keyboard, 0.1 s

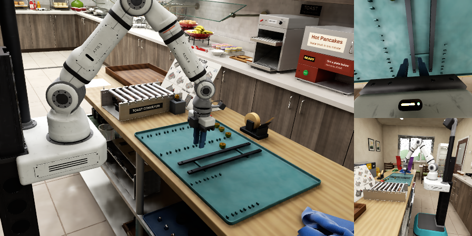R 117 548 1046, 0 100 0, 53 0 -85, 25. Base. Camera 635, 2 39 92, 100 -6 0

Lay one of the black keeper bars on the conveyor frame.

> d17 f7 w10
